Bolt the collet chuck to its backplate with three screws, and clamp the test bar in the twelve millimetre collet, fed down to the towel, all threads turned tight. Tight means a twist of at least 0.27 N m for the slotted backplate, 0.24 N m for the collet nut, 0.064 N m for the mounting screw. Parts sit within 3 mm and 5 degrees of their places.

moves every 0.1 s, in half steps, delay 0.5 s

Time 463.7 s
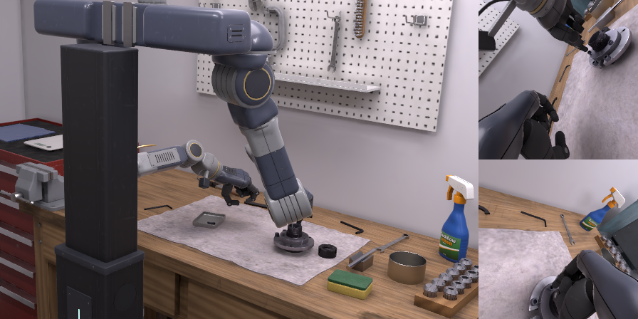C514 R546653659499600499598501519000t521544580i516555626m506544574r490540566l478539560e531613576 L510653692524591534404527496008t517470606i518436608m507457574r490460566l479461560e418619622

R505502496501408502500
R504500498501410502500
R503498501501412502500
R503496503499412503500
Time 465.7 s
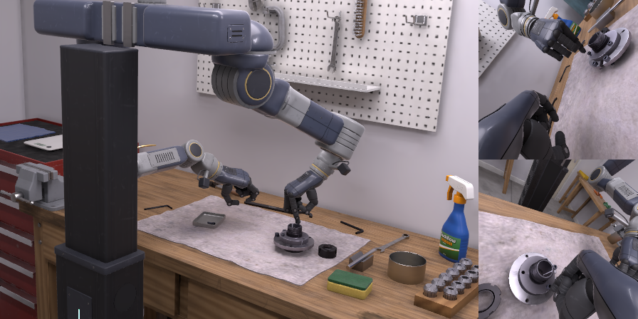C514 R548652661500600500403500475000t521544580i517548624m506544574r490540566l478539560e561578601 L510653692524591534404527496008t517470606i518436608m507457574r490460566l479461560e418619621

R498514494
R500516494499508498500i499502501
R503516490499550498500
R504518488499594498500e525540391
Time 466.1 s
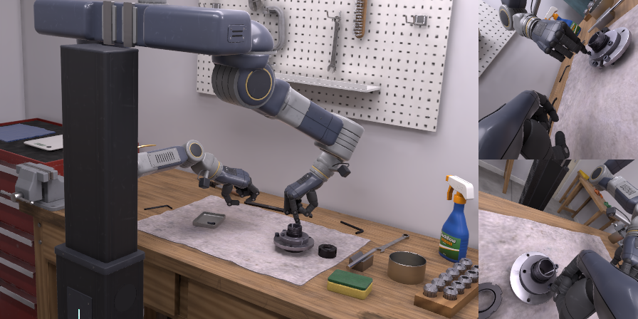C514 R548654661500600500403500475000t521544580i518548624m506544574r490540566l478539560e560579601 L510653692524591534404527496008t517470606i518436608m507457574r490460566l479461560e418619622

R505516485500612500500i499506502e516546368
R505516485500614500500i498508503e497546372
R503518486500610500500i498509503e485542388
R499518487498602501500
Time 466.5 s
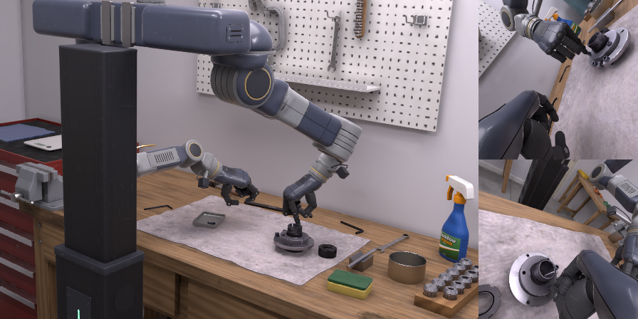C514 R547655661500600500403500477000t521544580i518544623m506544574r490540566l478539560e560579601 L510653692524591534404527496008t517470606i518436608m507457574r490460566l479461560e418619622

R496518491498594501500i499508502
R493518494498588501500i499507502
R493518494498584501500
R493518494498584501500
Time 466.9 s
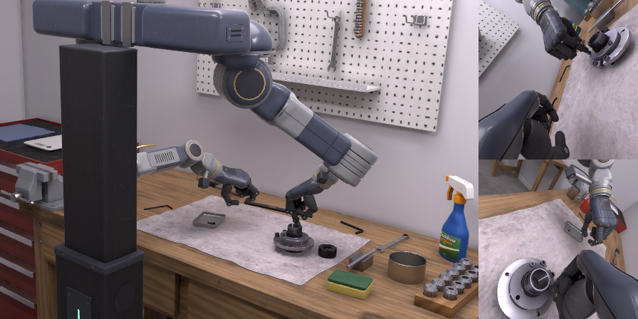C514 R548655660501600500414501551000t521544580i518544623m506544574r490540566l478539560e564587575 L510653692524591534404527496008t517470606i518436608m507457574r490460566l479461560e418619622

R493518494498584501500i498508502
R492516497498588501500
R492516497498596501500i498509502
R493516499498604501500e397552548
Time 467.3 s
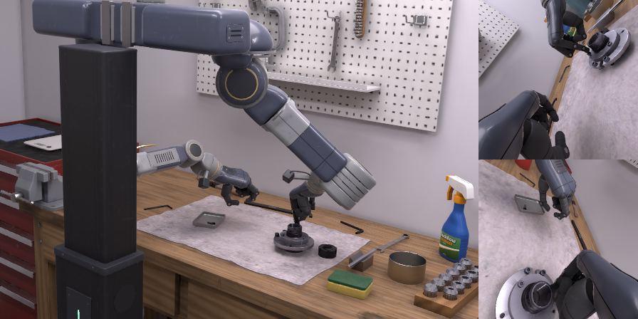C514 R548655659500600500470500595000t521544580i517546624m506544574r490540566l478539560e559594558 L510653691524591534404527496008t517470606i518436608m507457574r490460566l479461560e418619622

R493516499496602502500e448526562
R495516498496596502500i498510503e496504571
R496516500498596501500e520490582
R496518500498602501500e525480598
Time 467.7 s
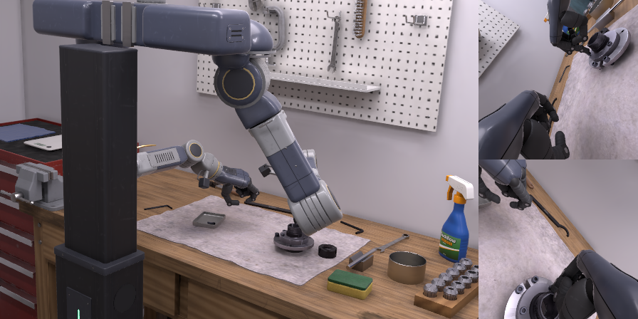C514 R548655659500600501533499594000t521544580i517546624m506544574r490540566l478539560e540608555 L510653691524591534404527496008t517470606i518436608m507457574r490460566l479461560e417619622

R496512500498592501500e516478593
R493498499498554501500
R497488497498504501500
R502490495500450500500
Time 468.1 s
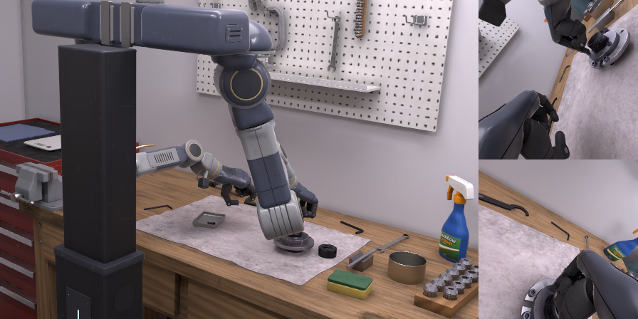C514 R547654659499600500589500546000t521544580i517547624m506544574r490540566l478539560e528615568 L509653691524591534404527496008t517470606i518436608m507457574r490460566l479461560e417619622

R501494493503412501500i500501500e485520411
R499496492502402499500i501494498
R500496494502402499500i501494498e470512415
R502498499500400500500i501496499
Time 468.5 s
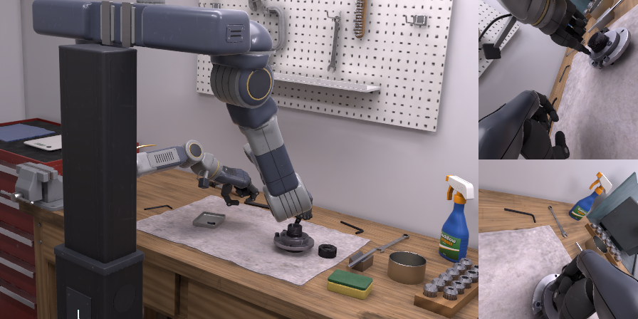C514 R546654659500600500599500488000t521544580i517550625m506544574r490540566l478539560e532611585 L510653692524591534404527496008t517470606i518436608m507457574r490460566l479461560e417619622

R503500501500398500500e535484443
R503500501502398499500i500498500
R504500498501402502500
R505500496501406502500
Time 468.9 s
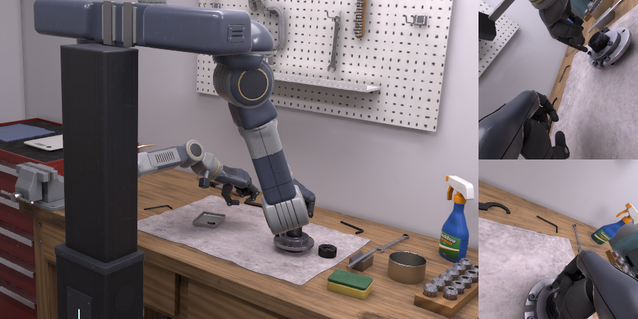C514 R547653658499600499591501541000t521544580i516553626m506544574r490540566l478539560e528615570 L510653692524591534404527496008t517470606i518436608m507457574r490460566l479461560e418619622

R505500496501408502500
R504498498501408502500
R502496504500406500500
R501496508500404500500
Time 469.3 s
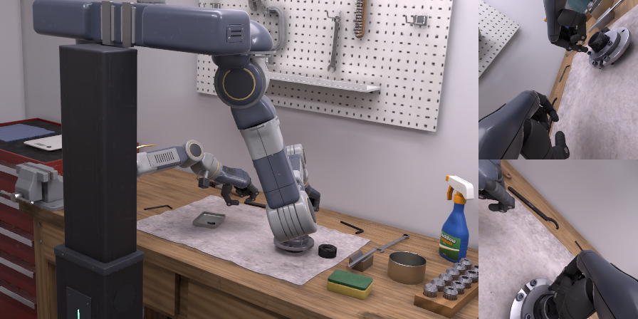C514 R547653659500600499537501593000t521544580i517549625m506544574r490540566l478539560e535611557 L510653692524591534404527496008t517470606i518436608m507457574r490460566l479461560e417619622

R501496508501398502500
R499496507499392503500
R497496508501386502500
R495496509501384502500e491450637
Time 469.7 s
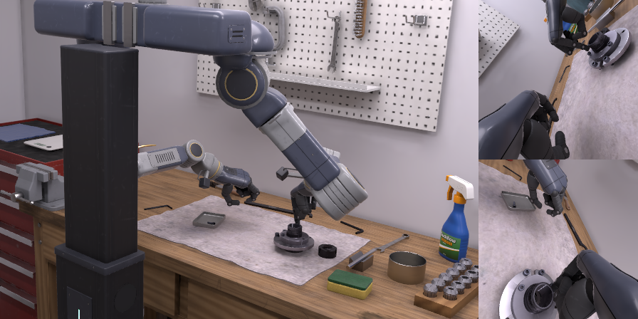C514 R548653658501600499468501595000t521544580i517547624m506544574r490540566l478539560e557596558 L510653691524591534404527496008t517470606i518436608m507457574r490460566l479461560e418619622

R493496509500396500500e477452628
R496496506500438500500
hold
hold
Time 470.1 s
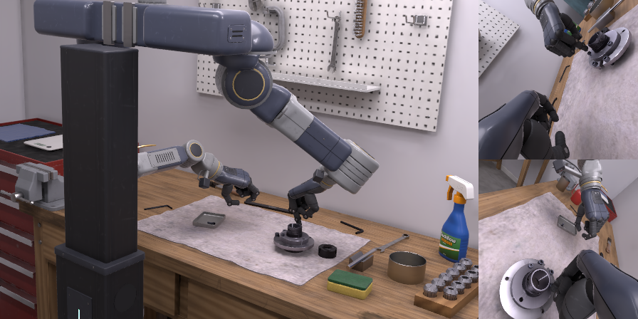C514 R549653659501600499411501545000t521544580i517547624m506544574r490540566l478539560e564587577 L510653692524591534404527496008t517470606i518436608m507457574r490460566l479461560e418619622

hold
hold
hold
R496506500
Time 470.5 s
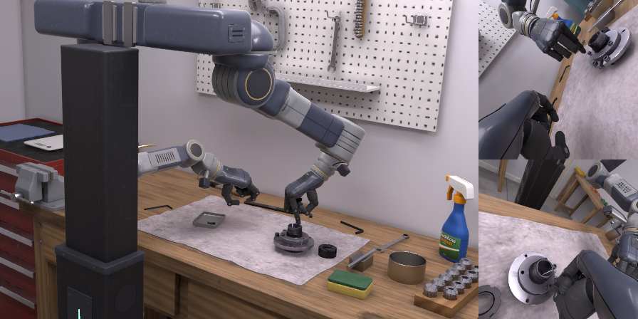C514 R548653661500600500403500476000t521544580i517547624m506544574r490540566l478539560e561579600 L510653692524591534404527496008t517470606i518436608m507457574r490460566l479461560e418619622

R495510498
R496510495
R498508496502500499500
R498512494
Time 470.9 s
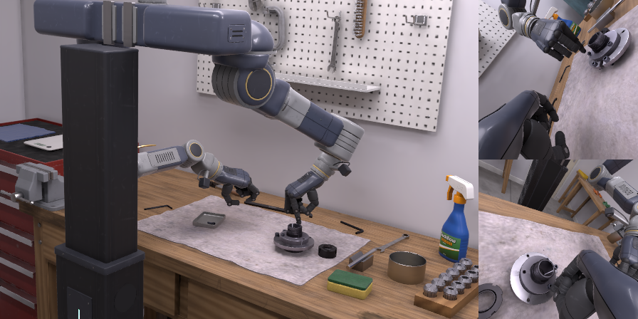C514 R549653661500600500403500475000t521544580i517547624m506544574r490540566l478539560e560579601 L510653691524591534404527496008t517470606i518436608m507457574r490460566l479461560e418619622

R498516494499508498500
R501516491499548498500
R503516486499592498500e524540393
R503516486500614500500i499504501e515546371
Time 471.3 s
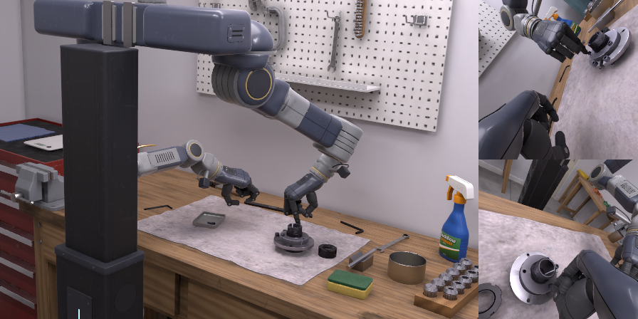C514 R548654661500600500403500475000t521544580i517546624m506544574r490540566l478539560e560580601 L510653692524591534404527496008t517470606i518436608m507457574r490460566l479461560e418619622

R504516488500616500500e496548374
R502516488498608501500e482544391
R498516490498602501500i499505502e474538409
R496516491498596501500i499505502
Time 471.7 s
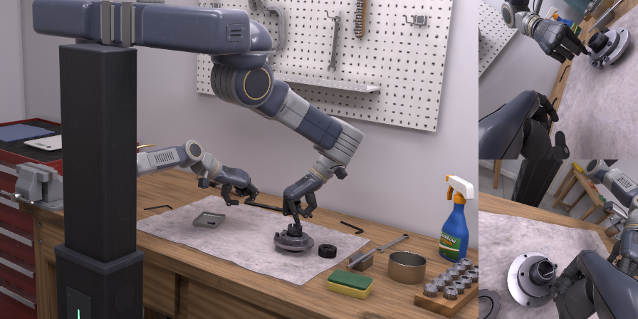C514 R547655661501600500400501500000t521544580i518544623m506544574r490540566l478539560e563584589 L509653692524591534404527496008t517470606i518436608m507457574r490460566l479461560e418619622

R494516491498590501500
R493518492498586501500i499506502
R493518494498586501500e416568474
R493516494498588501500i499507502
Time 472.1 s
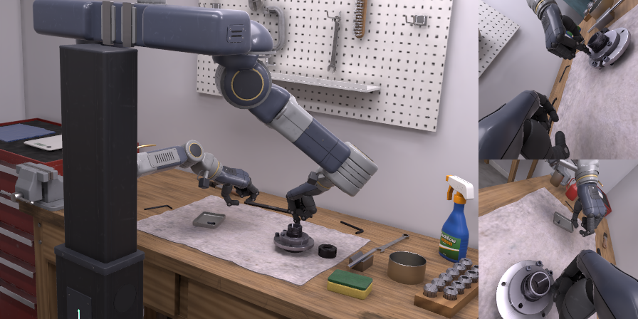C514 R548655660501600500426501568000t521544580i518545624m506544574r490540566l478539560e562590569 L510653691524591534404527496008t517470606i518436608m507457574r490460566l479461560e418619622

R492516497498592501500
R493516499498600501500i499507502
R493516499498604501500e414540550
R492516497496600502500e470514560
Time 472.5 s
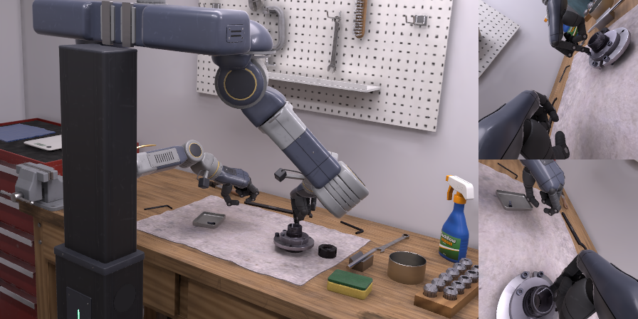C514 R548655659500600500487500599000t521544580i518546624m506544574r490540566l478539560e554598556 L510653691524591534404527496008t517470606i518436608m507457574r490460566l479461560e417619622

R495516498498596501500i499508502e512496571
R496516500498598501500i499508502e528486586
R496516500498602501500i499509502e525478600
R496516500498608501500i499509503e513472607
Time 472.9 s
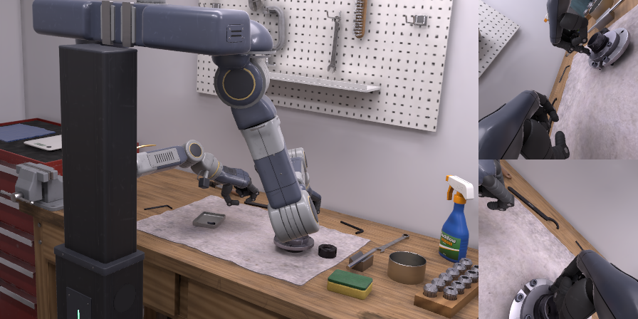C514 R547655659500600501554500584000t521544580i517546624m506544574r490540566l478539560e530614559 L510653691524591534404527496008t517470606i518436608m507457574r490460566l479461560e417619622

R496514502499614503500e499468608
R494508500499594503500e492472585
R493494499498548501500i498511503
R497486497498494501500
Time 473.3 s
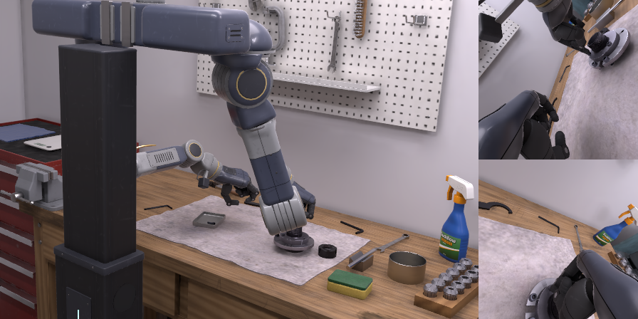C514 R547655659500600501599500516000t521544580i518546624m506544574r490540566l478539560e531612580 L510653691524591534404527496008t517470606i518436608m507457574r490460566l479461560e417619622

R501488493500440500500
R501496491503406501500i500498499
R498498490502396499500i501495499e501528400
R498498494500398500500i501496499
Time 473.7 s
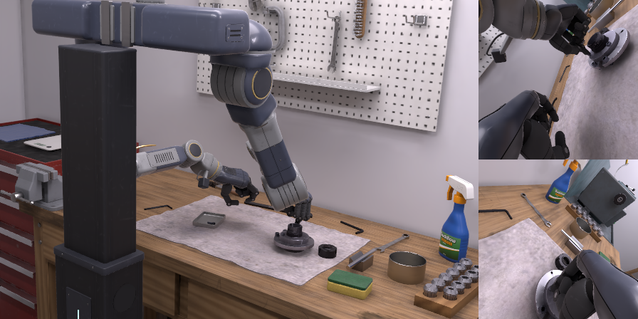C514 R546654660500600501585501447000t521544580i517549625m506544574r490540566l478539560e531607597 L510653692524591534404527496008t517470606i518436608m507457574r490460566l479461560e417619622

R499500498500400500500
R502500499500400500500i500499500e467514414
R502500499502400499500e488502427
R501498497502402499500
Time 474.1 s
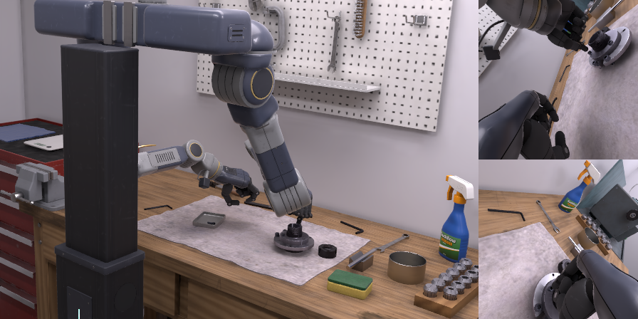C514 R547653659499600500599501483000t521544580i516552626m506544574r490540566l478539560e531611586 L510653692524591534404527496008t517470606i518436608m507457574r490460566l479461560e418619622

R503498497502404499500e574466455
R503502497500404500500
R505504496499406503500
R506500498499408503500
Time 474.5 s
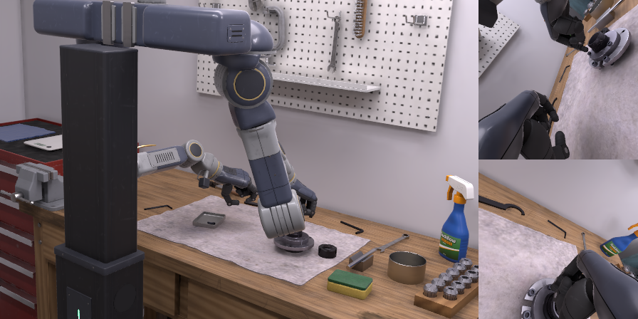C514 R547653658499600499582502557000t521544580i517548625m506544574r490540566l478539560e527615566 L510653692524591534404527496008t517470606i518436608m507457574r490460566l479461560e418619622

R506498500499410503500e583432529
R503498503501410502500
R502496506501406502500
R502496506500402500500
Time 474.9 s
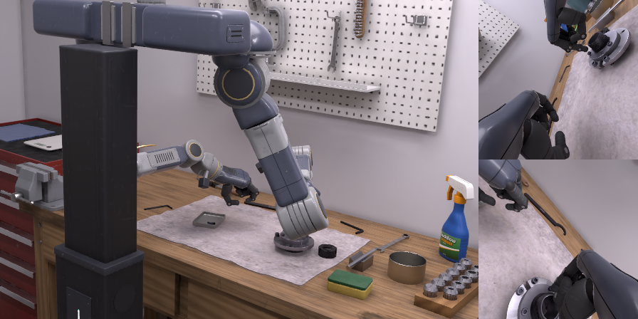C514 R547653658501600499522501598000t521544580i517548625m506544574r490540566l478539560e540608555 L510653692524591534404527496008t517470606i518436608m507457574r490460566l479461560e418619622

R499496509501398502500
R497496510501394502500
R497496508500394500500e500452623
R494496507500396500500
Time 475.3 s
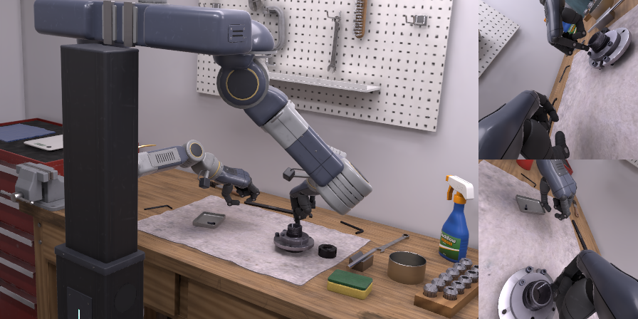C514 R548653658501600499454501589000t521544580i517548625m506544574r490540566l478539560e559594560 L510653692524591534404527496008t517470606i518436608m507457574r490460566l479461560e418619622

R494496507500416500500
R494496502500458500500
hold
R500500496
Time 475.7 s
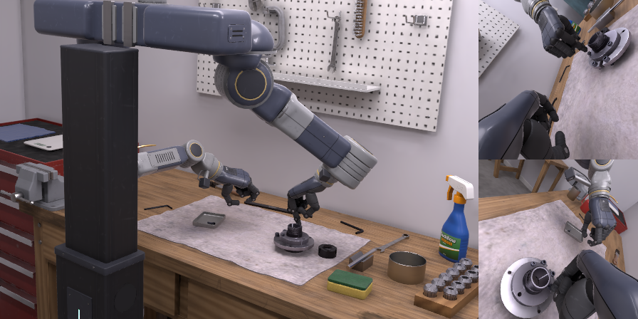C514 R549653660501600500405501531000t521544580i517548625m506544574r490540566l478539560e563586581 L510653692524591534404527496008t517470606i518436608m507457574r490460566l479461560e418619622

hold
R499504498
R499510498
R501514497
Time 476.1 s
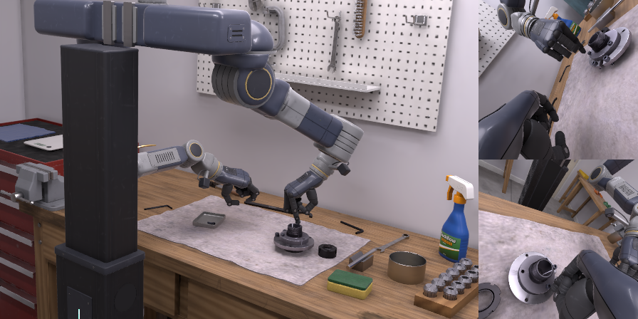C514 R548653661500600500403500474000t521544580i517548625m506544574r490540566l478539560e560579601 L510653692524591534404527496008t517470606i518436608m507457574r490460566l479461560e418619622

R499512498
R498510496
R497516493
R498518490500522500500e507510475
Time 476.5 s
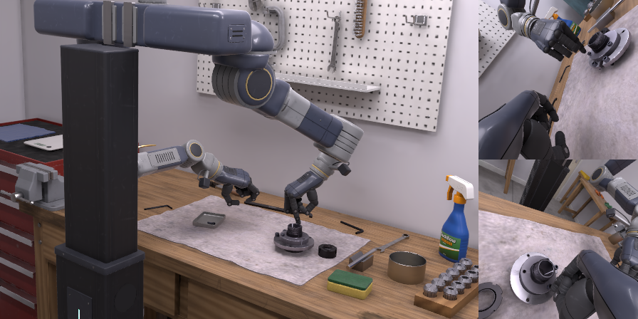C514 R548653661500600500404500474000t521544580i517548625m506544574r490540566l478539560e560580601 L510653691524591534404527496008t517470606i518436608m507457574r490460566l479461560e418619622

R502518488500568500500e522528422
R505518485499602498500e520546380
R505516485499614498500e507552368
R503516486500614500500i499506502e488550375
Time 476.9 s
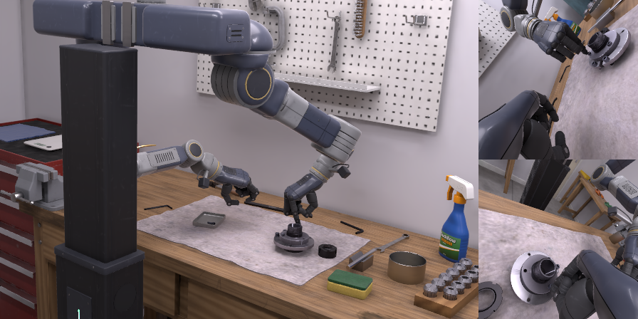C514 R548654661500600500403500474000t521544580i518546624m506544574r490540566l478539560e559580601 L510653691524591534404527496008t517470606i518436608m507457574r490460566l479461560e418619622

R501518487498608501500i499507502e475544391
R497518488498602501500i499506502e468538411
R495518489498594501500i499505502
R494518490498588501500i499507502
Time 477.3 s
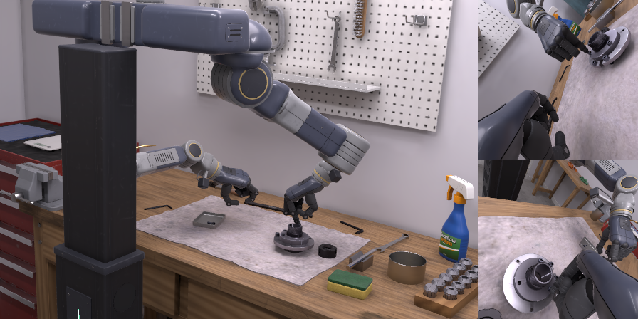C514 R548655660501600500402501518000t521544580i518543623m506544574r490540566l478539560e563585586 L509653692524591534404527496008t517470606i518436608m507457574r490460566l479461560e418618622

R493518492498586501500i499505502
R491518495498588501500i499507502
R492518497498590501500
R492518497498596501500i499508502
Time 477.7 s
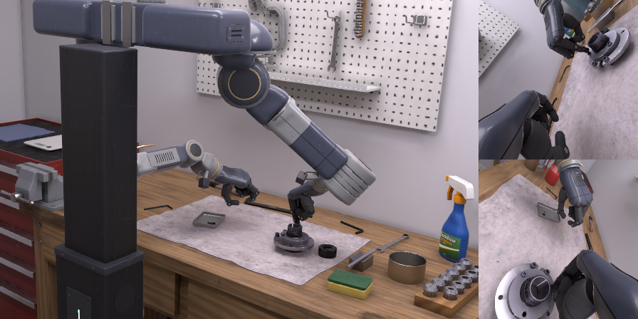C514 R548655659501600500446501584000t521544580i518546623m506544574r490540566l478539560e560593563 L510653691524591534404527496008t517470606i518436608m507457574r490460566l479461560e418618622

R492516497498602501500
R492516497496602502500i498510503e431530554
R492518497496598502500i498512503e493506563
R495518498498598501500i499507502e525492576
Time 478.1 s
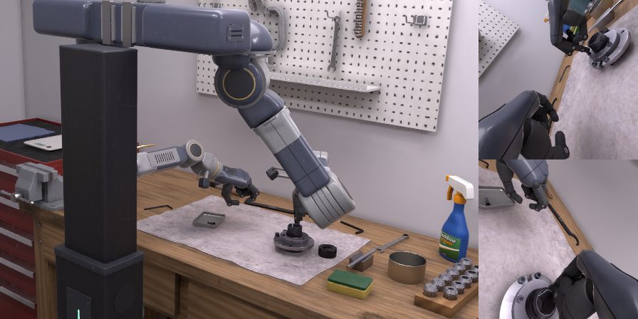C514 R548655659500600500510500600000t521544580i518546624m506544574r490540566l478539560e547604555 L510653691524591534404527496008t517470606i518436608m507457574r490460566l479461560e418619622

R496518500498602501500i498511503e531482591
R496518500498604501500i499504502e523476605
R496516500498610501500i499504502e509470608
R494514500498610501500i499508503e495468604
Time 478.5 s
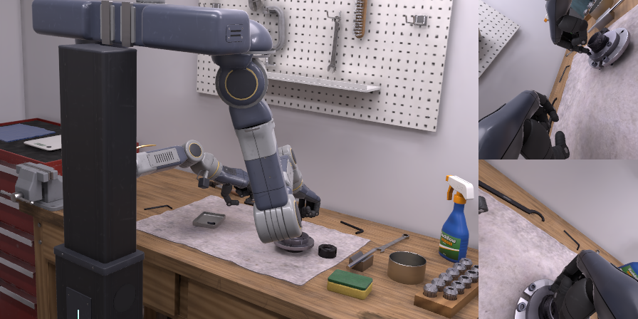C514 R547655659499600500574500567000t521544580i517547624m506544574r490540566l478539560e525616563 L510653691524591534404527496008t517470606i518436608m507457574r490460566l479461560e417619622

R492500501498572501500i499506502
R493488499499522503500i499505502
R500488494501462502500i500498500
R501492491500412500500i500497500
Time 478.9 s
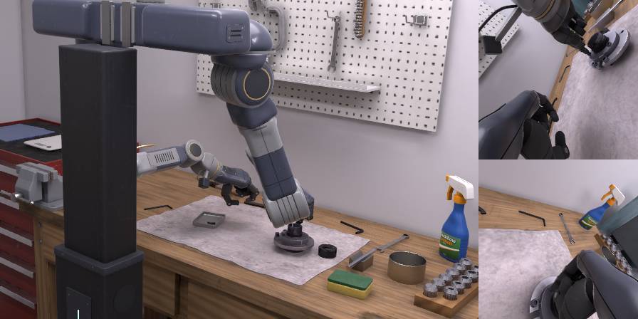C514 R547655659500600501600500498000t521544580i518546623m506544574r490540566l478539560e531612582 L510653691524591534404527496008t517470606i518436608m507457574r490460566l479461560e417619622

R498496490500392500500e502528400
R497498493502392499500e491524393
R498500496502398499500i500501500e472522399
R502500499500402500500
